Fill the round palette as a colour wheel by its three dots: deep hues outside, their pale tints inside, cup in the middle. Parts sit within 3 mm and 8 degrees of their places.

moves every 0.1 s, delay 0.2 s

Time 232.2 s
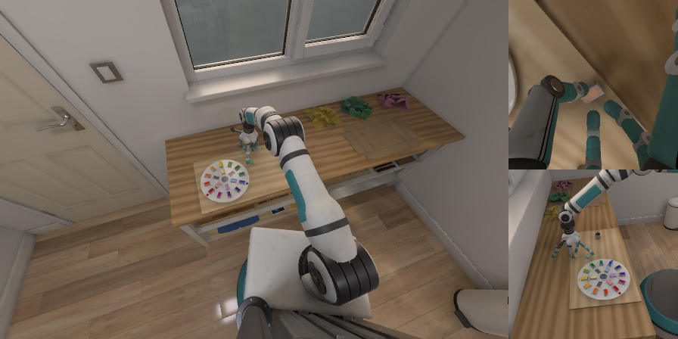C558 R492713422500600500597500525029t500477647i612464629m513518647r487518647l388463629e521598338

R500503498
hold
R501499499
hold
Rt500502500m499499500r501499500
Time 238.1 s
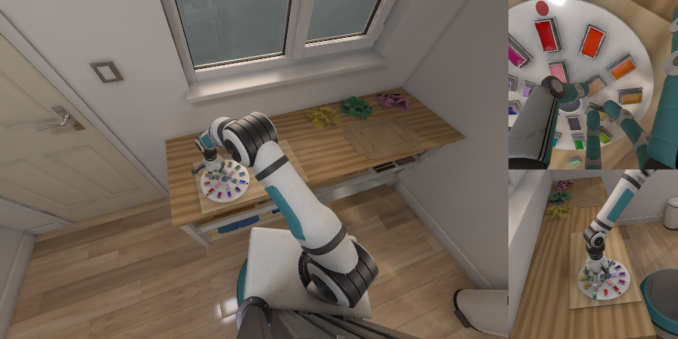C558 R450707376500600500523500597028t500478647i612463630m513518647r487518647l388464630e498577317

R545499524500503500500
R548499526500503500500
R549499526500503500500l498500498
R549500526501503500500
R546504525501504500500
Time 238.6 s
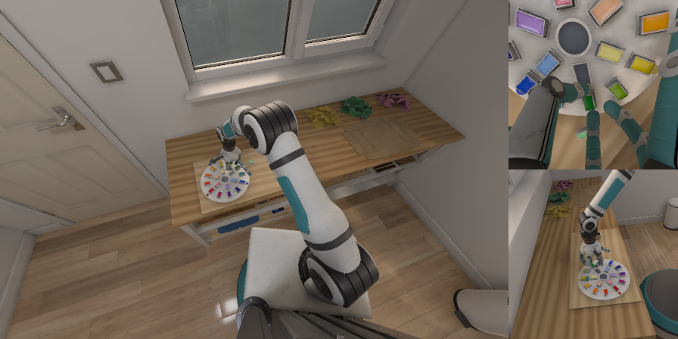C558 R472706389500600500528501596029t500478647i613463629m513518647r487518647l389464631e509574323

R541509522500504499500l497499497
R532511516
R522510511501502500500
R512506505l498499498
hold
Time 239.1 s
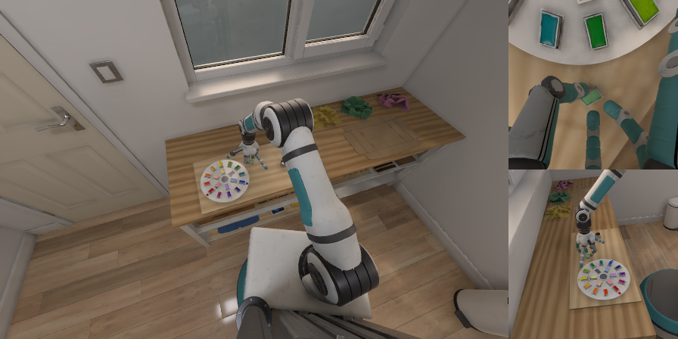C558 R493710400500600500534500594029t500478646i613463629m513518647r487518647l388464630e520577330

hold
hold
hold
R501506499500498500500
R501512499500497500500
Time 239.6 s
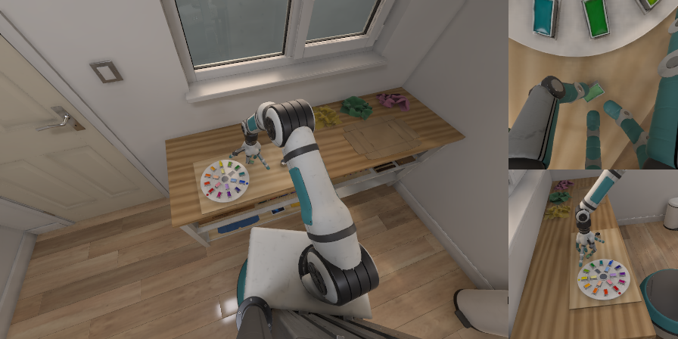C558 R495711401500600500535500594029t500478647i613463629m513518647r487518647l387463629e521579331

R500511500
R500506500500499500500l501500500
R501502499
hold
Rl497499497
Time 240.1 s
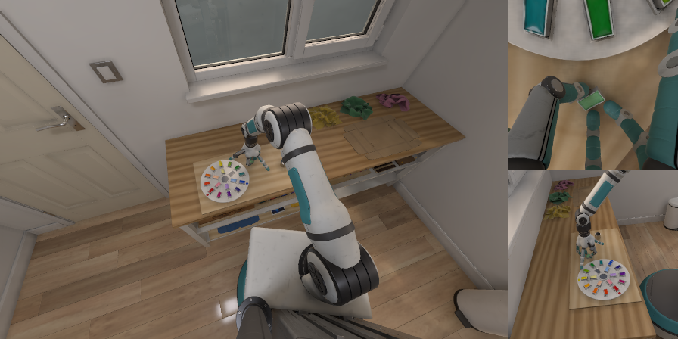C558 R495716401500600500532500595029t500478647i613463629m513518647r487518647l388463630e520582333

Rl496499496
Rt500502500m499498500r501498500l496499497
Rt500505500m497496500r503496500
Rm497496500r503496500
Rt500505500m497496500r503496500
hold
